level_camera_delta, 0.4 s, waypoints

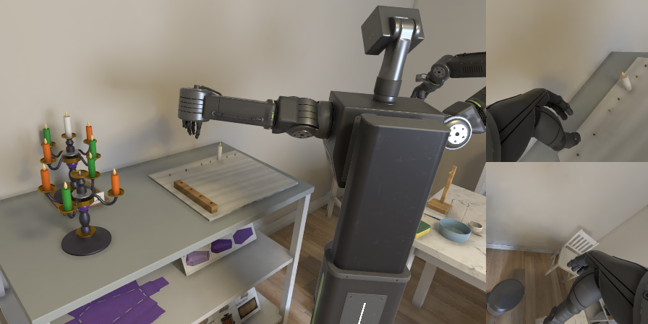R 713 360 1424, 0 100 0, 1 0 100, 81, tips 13 -10 103, 18 89 104, 3 90 105, -11 90 102, -24 88 86. L -149 540 1409, 0 100 0, 55 0 -84, 30, tips 12 -18 105, 20 -60 106, 5 -61 105, -8 -34 55, -18 -33 50. Base. Camera 1543, 4 42 91, 100 -9 0

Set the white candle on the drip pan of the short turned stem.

R500500500500500500500 L595559644501499500499t500500500m500500500r500500499l500500500 B500500500
